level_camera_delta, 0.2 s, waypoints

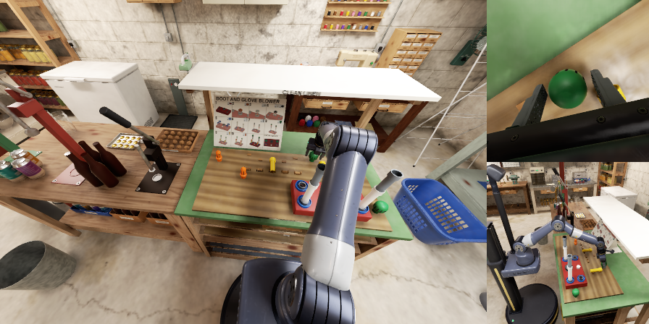R 396 651 653, 9 97 24, 93 1 -37, 66. Base. Camera 703, 0 73 68, 100 0 0

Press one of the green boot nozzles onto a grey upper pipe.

R501504501500500500458 B500500500
